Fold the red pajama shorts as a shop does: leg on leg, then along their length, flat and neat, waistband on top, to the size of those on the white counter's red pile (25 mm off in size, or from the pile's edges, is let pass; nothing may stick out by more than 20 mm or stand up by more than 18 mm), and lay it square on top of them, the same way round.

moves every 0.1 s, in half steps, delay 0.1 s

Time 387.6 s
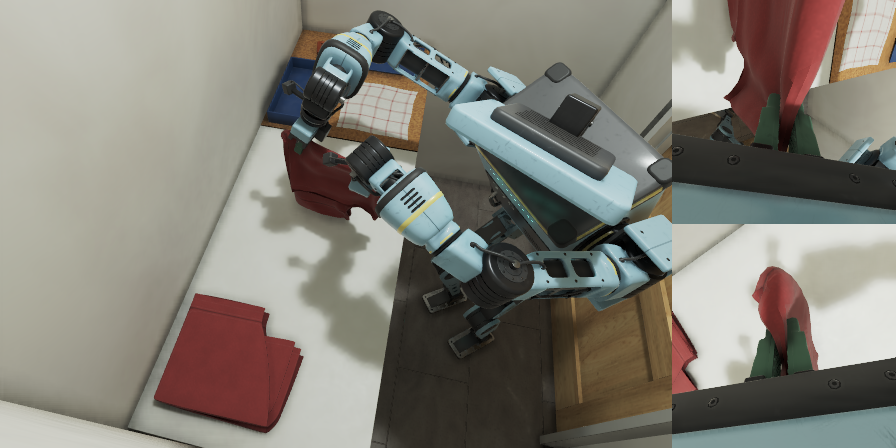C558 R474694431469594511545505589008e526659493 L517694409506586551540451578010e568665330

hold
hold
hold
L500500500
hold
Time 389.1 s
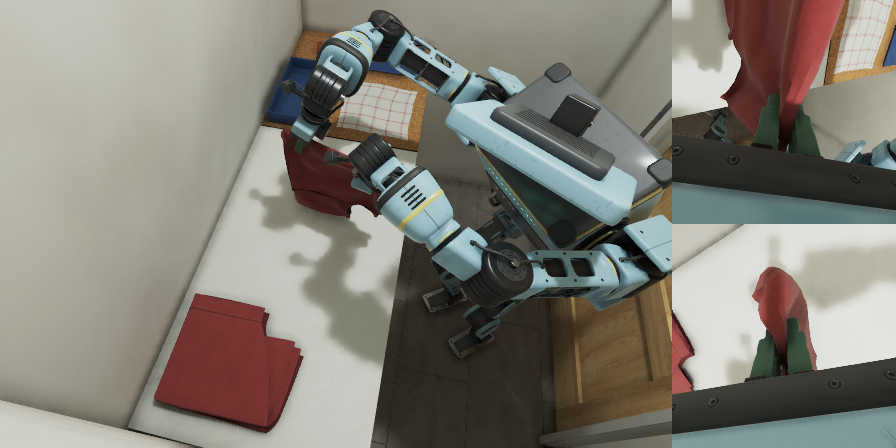C558 R474694432469594510544505590008e526659493 L517694411506585552538450578010e568665330

hold
hold
hold
hold
hold
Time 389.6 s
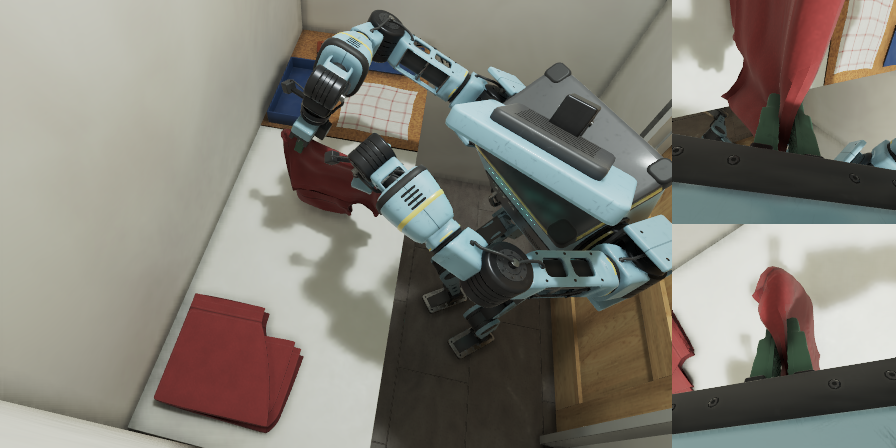C558 R474694432469594510544505590008e526659493 L517694411506585552538450578010e568665330

hold
hold
hold
hold
hold
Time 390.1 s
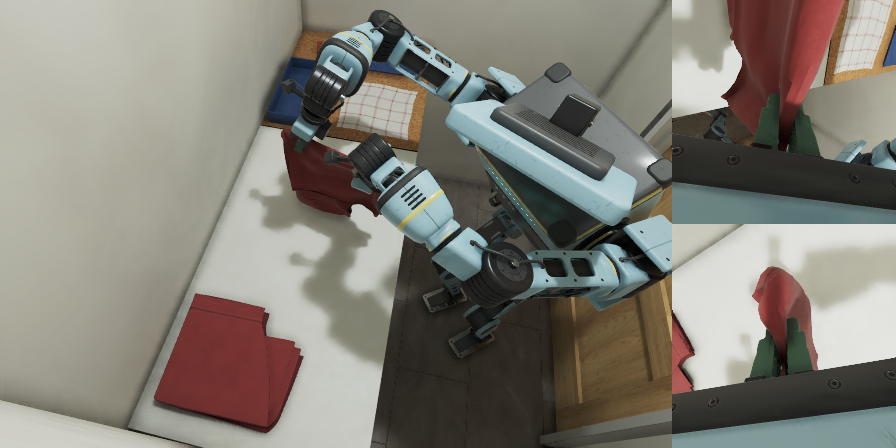C558 R474694432469594510544505590008e526659493 L517694411506585552538450578010e568665330

hold
hold
hold
hold
hold
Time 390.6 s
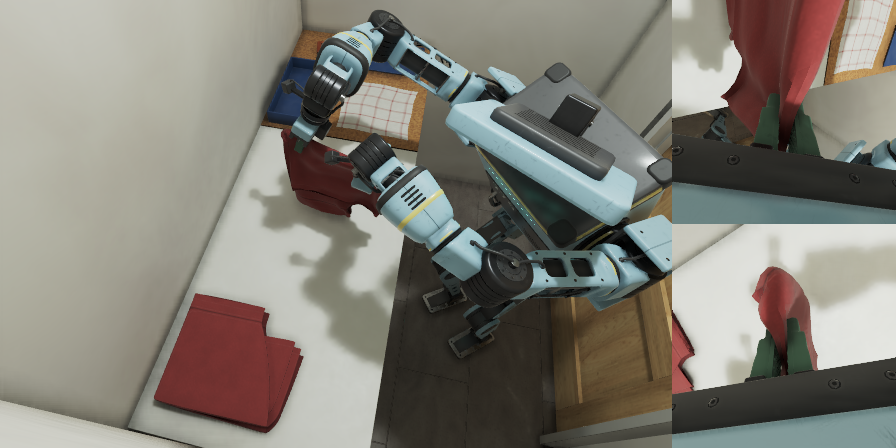C558 R474694432469594510544505590008e526659493 L517694411506585552538450578010e568665330

hold
hold
hold
hold
hold
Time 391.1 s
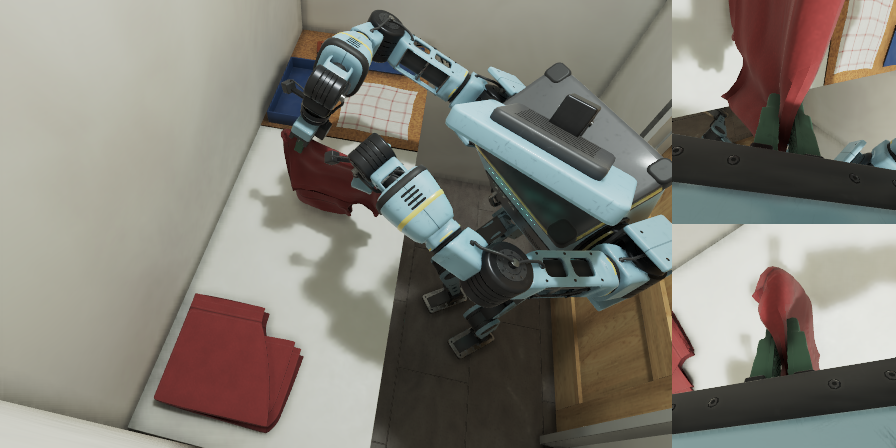C558 R474694432469594510544505590008e526659493 L517694411506585552538450578010e568665330

hold
hold
hold
hold
hold
